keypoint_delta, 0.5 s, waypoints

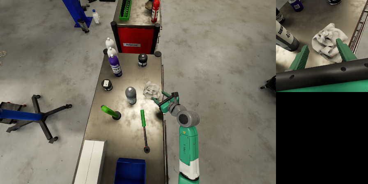R 134 569 194, -44 57 69, 85 0 53, 68. Base. Camera 1651, 0 93 36, 100 0 0

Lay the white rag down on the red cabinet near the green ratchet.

R509458486496499498504499503
